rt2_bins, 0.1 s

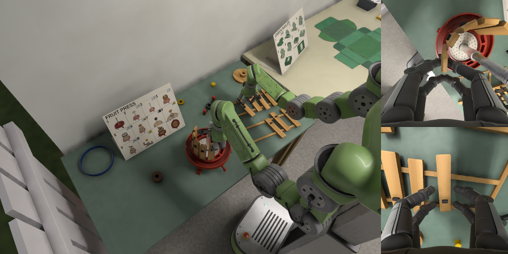R 569 -355 18, 0 -1 -100, 31 95 -1, 36, tips 18 -26 147, 18 26 147, -18 26 147, -18 -26 147. L 483 90 200, 0 -1 -100, 72 -69 1, 6, tips 19 10 146, 18 -12 146, -18 -5 145, -18 5 145. Base. Camera 201 627 1220, 35 -43 -83, -77 -63 0

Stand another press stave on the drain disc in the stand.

0 128 128 126 128 128 128 182 128 128 128 128 128 128 128 128 128 128 128 128 129 127 127 128 128 128 255 128 128 128 128 128 128 128 128 128 128 128 128 128 128 128
